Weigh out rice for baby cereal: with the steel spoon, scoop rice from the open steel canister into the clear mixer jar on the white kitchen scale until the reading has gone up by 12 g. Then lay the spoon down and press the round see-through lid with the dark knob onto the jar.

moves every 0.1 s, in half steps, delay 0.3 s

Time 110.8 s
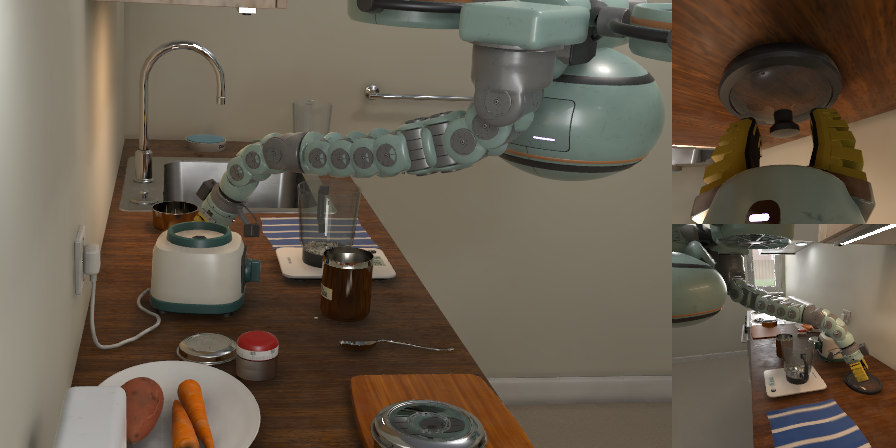C517 R439657726451583527451500413053e500606691

R498500499500500500460
R500500500500500500460
hold
hold
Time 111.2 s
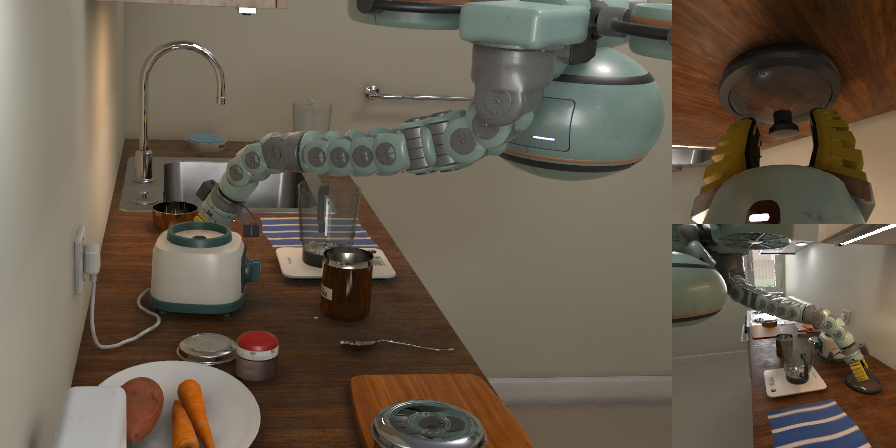C517 R439657725452583527451500413053e500605691

R500500500500500500460
R500500500500500500460
hold
hold
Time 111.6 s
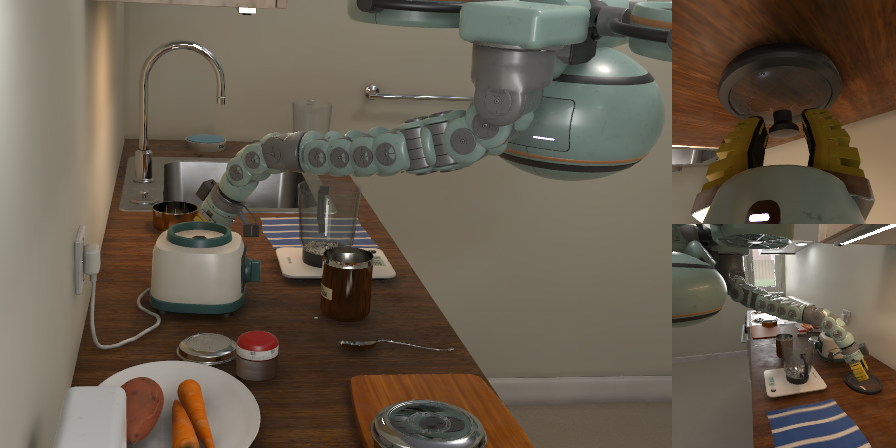C517 R439657725452583527451500413035e500606691

hold
hold
hold
hold
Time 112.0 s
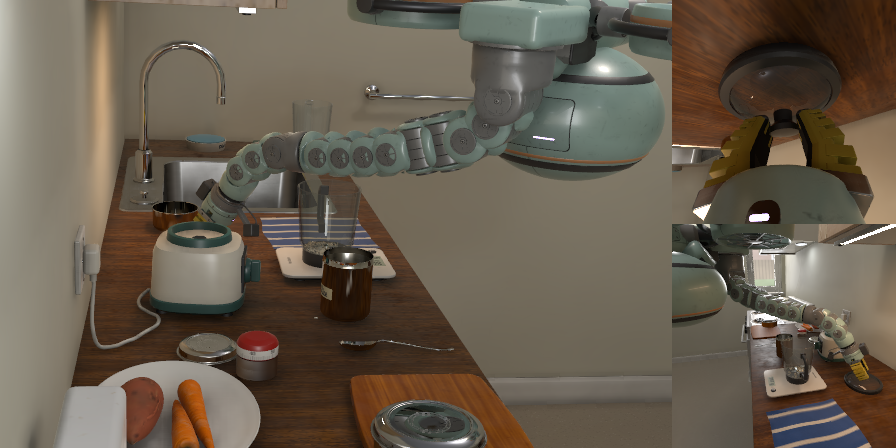C517 R439657725451583527451500413028e500606691

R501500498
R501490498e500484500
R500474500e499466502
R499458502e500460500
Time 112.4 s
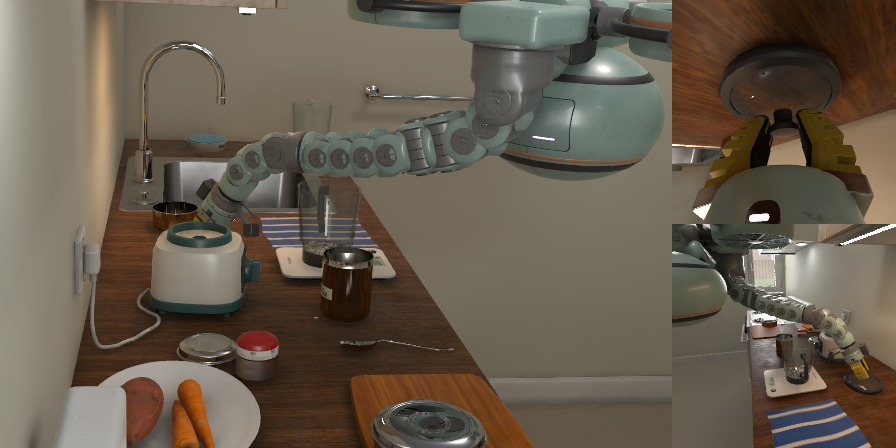C517 R439657725451583527451500413027e500606691

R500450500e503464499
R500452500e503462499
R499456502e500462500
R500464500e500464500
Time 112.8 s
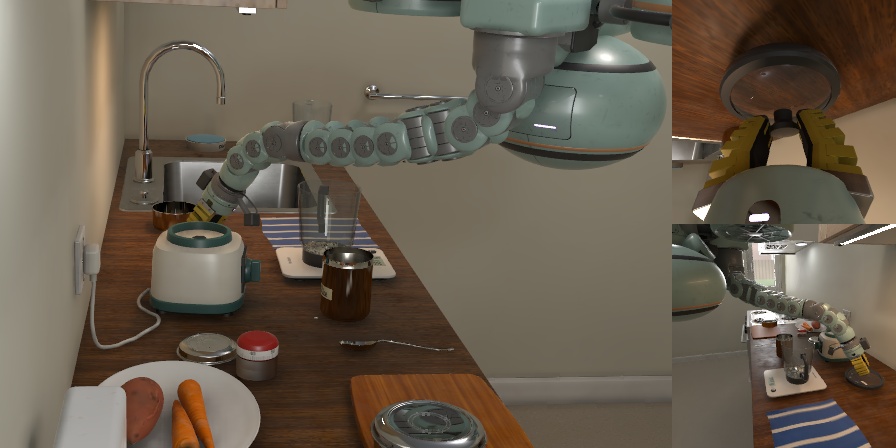C517 R439651725452583527451500413029e500601691

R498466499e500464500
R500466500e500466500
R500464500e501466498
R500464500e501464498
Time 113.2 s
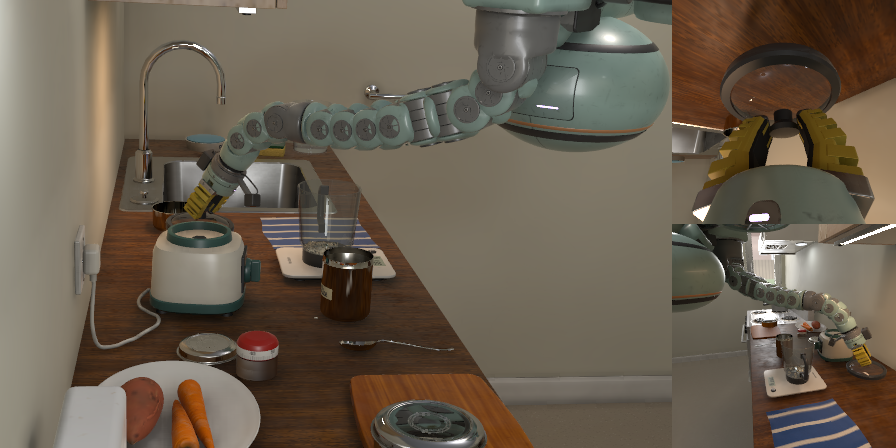C517 R439641725452583527451500413030e500593691

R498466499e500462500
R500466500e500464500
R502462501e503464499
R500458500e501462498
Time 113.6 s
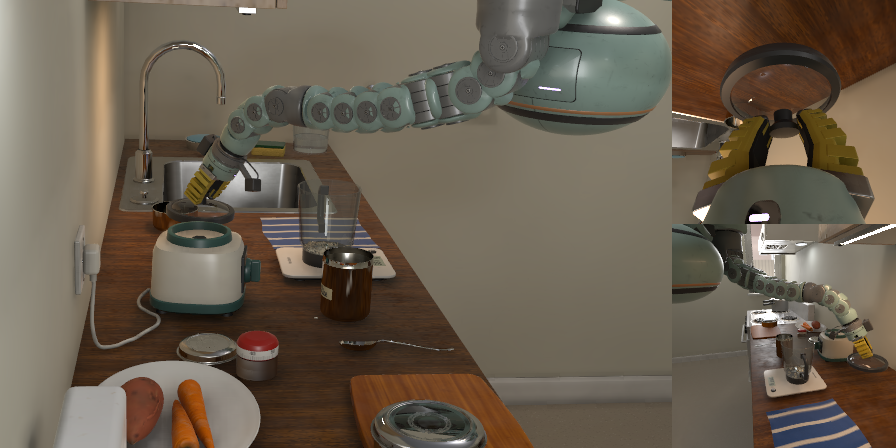C517 R439634725452583527451500413030e500585690

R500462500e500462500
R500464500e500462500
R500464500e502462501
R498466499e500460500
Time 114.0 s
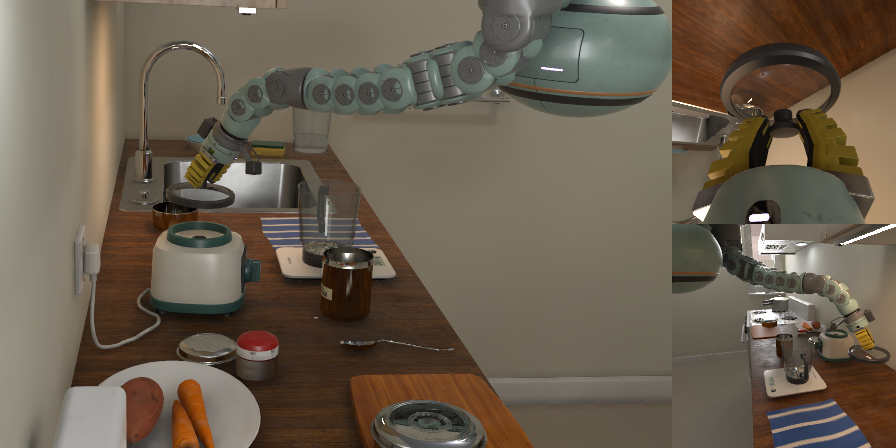C517 R439625725452583527451500413030e500577690

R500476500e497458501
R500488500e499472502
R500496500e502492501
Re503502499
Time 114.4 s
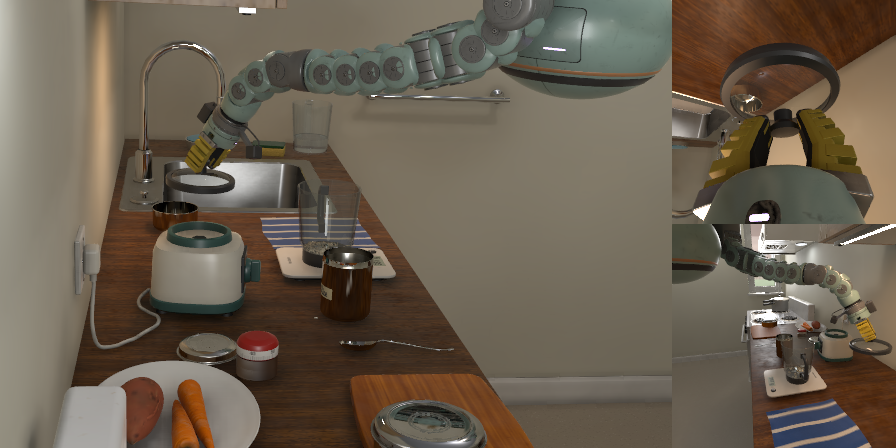C517 R439618725452583527451500413028e500569691

hold
hold
R509494500500504500500
R517490498500508500500
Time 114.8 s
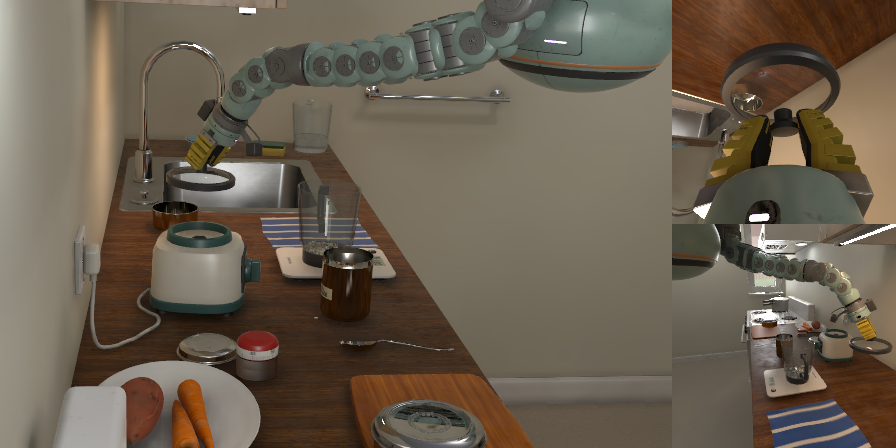C517 R439618725452583527451500413027e500566691

R527490497500512500500
R532486495500518500500
R540484495500520500500
R542482494500520500500
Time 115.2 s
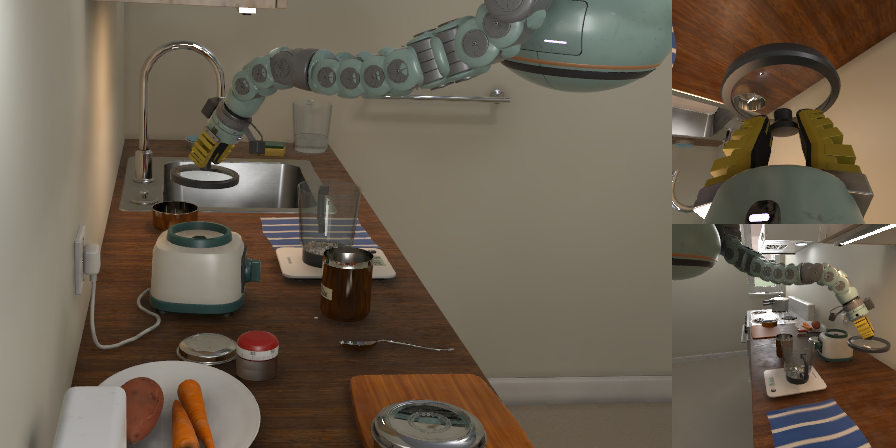C517 R442616725453583529448500415027e502570690

R550478493500524500500
R559476489500530500500
R568478490501536498500
R577486490501540498500e538520485
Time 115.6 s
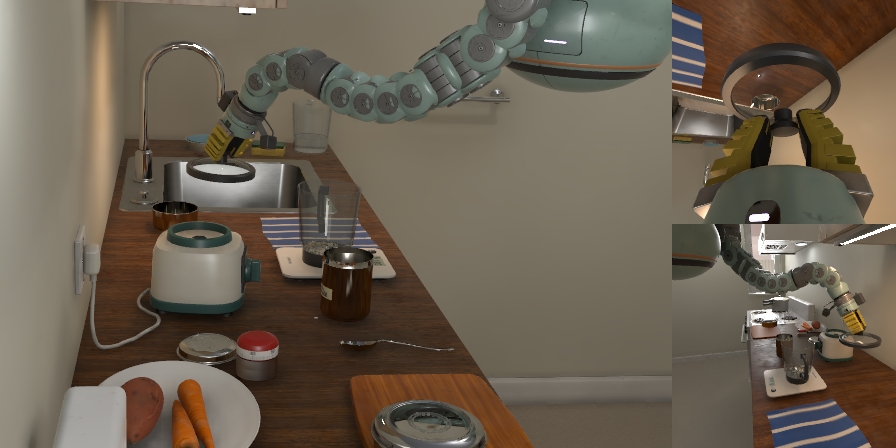C517 R450612724457583536436500423027e508577686

R586496489499544497500e543522485
R590502486498546499500e541524480
R585506488498544499500
R569508491499536497500
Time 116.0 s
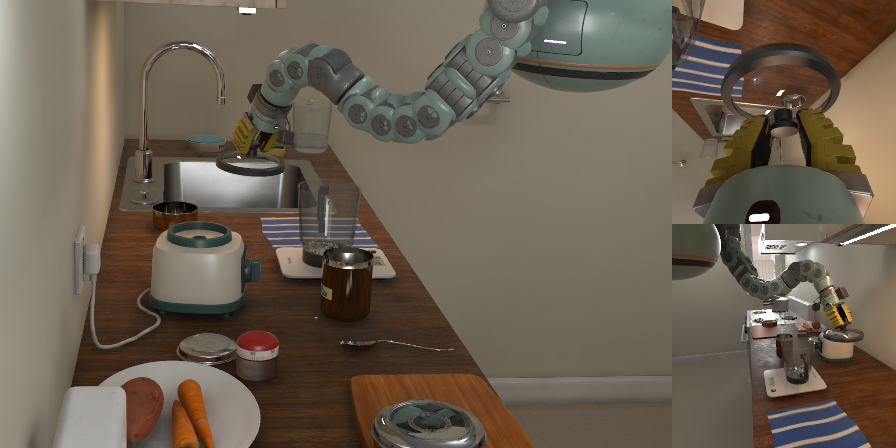C517 R466608721467582546418500443027e516582682

R554506494501528498500
R547504494501524498500e513512480
R552504493500526500500e501516457
R565504491500534500500e496514438
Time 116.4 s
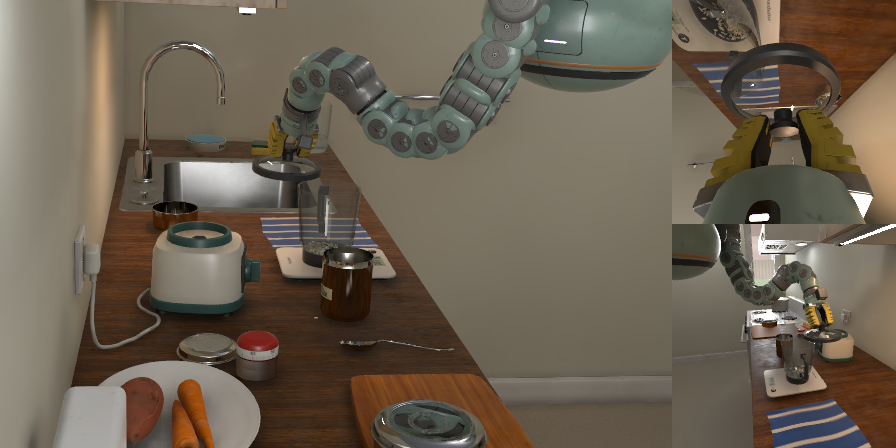C517 R482609719481583553405500468027e524587678

R570506489499536497500e498510442
R555506492499528497500e501504462
R532504495501516498500e500502479
R514500499e499500490
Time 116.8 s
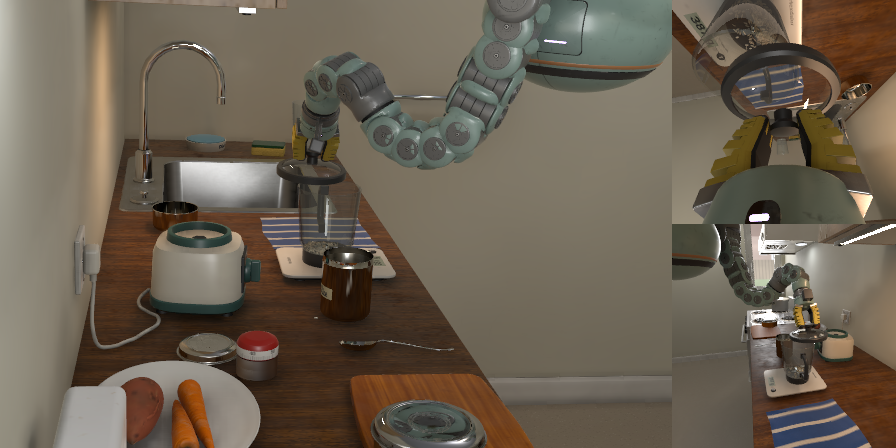C517 R494610717492583556401499488027e526590669

Re498500499
hold
hold
R500510500492502498500
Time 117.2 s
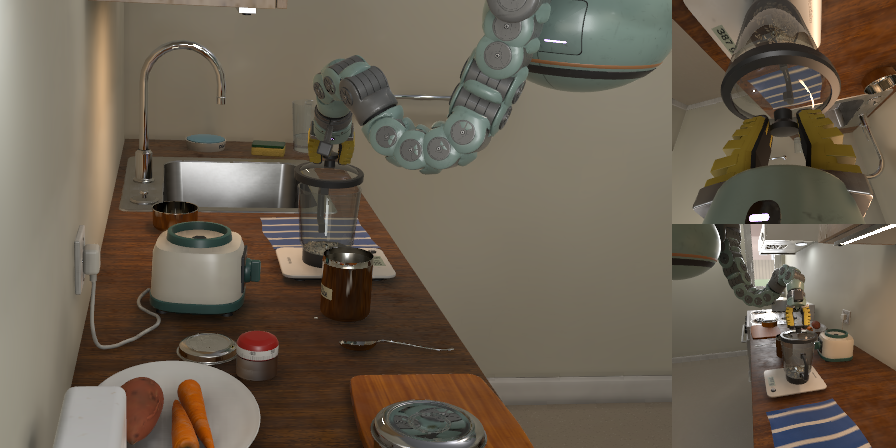C517 R500611716499583556400500498027e526591663

R501518503487502495500
R501520503489500496500e490496501
R501518498e495500488
R501514498e499502486
